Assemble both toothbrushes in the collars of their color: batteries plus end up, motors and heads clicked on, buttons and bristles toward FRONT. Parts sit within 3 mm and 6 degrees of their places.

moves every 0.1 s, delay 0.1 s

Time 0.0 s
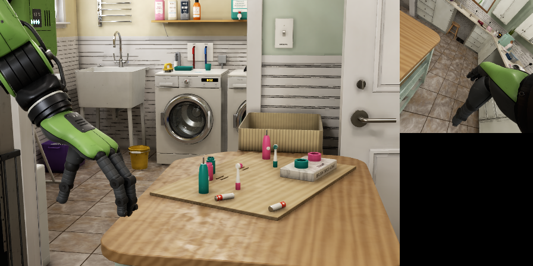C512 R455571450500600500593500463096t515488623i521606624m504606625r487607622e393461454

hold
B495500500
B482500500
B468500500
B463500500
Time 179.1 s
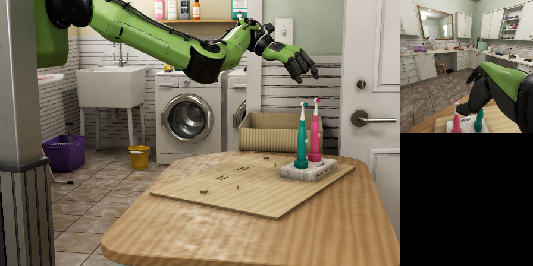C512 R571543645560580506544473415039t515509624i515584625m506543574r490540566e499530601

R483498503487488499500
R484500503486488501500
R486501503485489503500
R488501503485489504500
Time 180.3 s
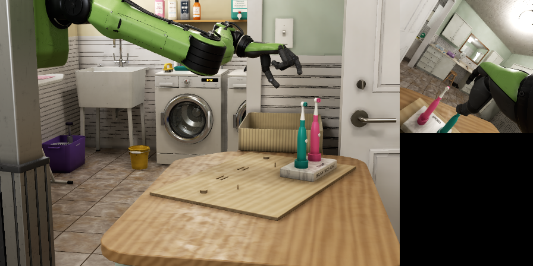C512 R558544646547585476581448472039t515509624i515584625m506543574r490540566e499524592

R500499499484493508500
R501499499484493508500
R501498499485493508500
R501497499485493508500
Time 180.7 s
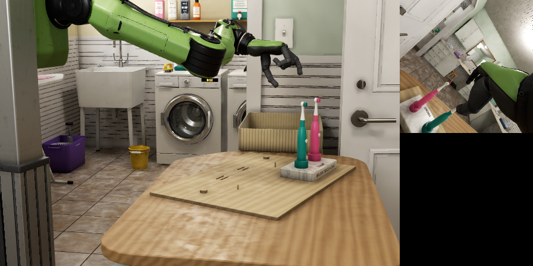C512 R558543645539583461589454492039t515509624i515584625m506543574r490540566e499526594

R501498499486493507500
R501498500488494507500
R501498500490495506500
R501498500491496505500
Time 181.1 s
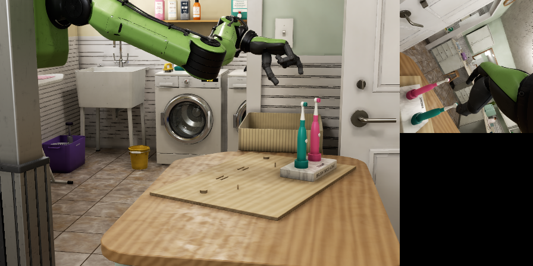C512 R559542644534579449593465508039t515509624i515584625m506543574r490540566e499527596

R500499499494497503500
R500499500
hold
hold
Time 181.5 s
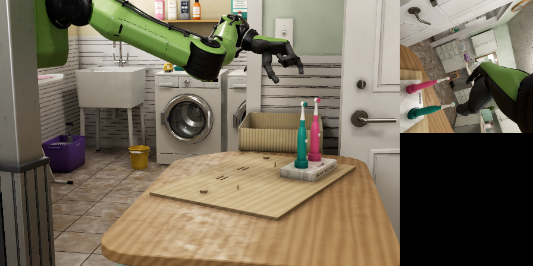C512 R559542644533576445594469514039t515509624i515584625m506543574r490540566e499528598

hold
hold
hold
hold
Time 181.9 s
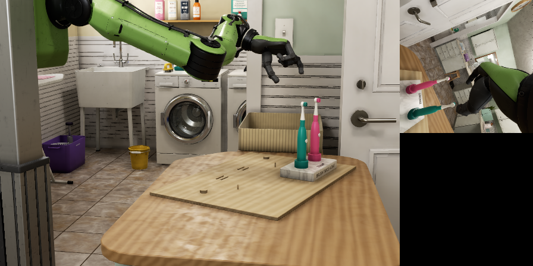C512 R559542644533576445594469514039t515509624i515584625m506543574r490540566e499528598

hold
hold
hold
hold
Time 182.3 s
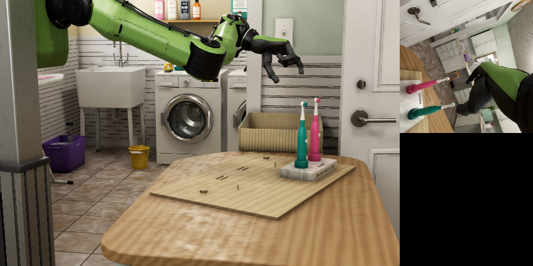C512 R559542644533576445594469514039t515509624i515584625m506543574r490540566e499528598

done
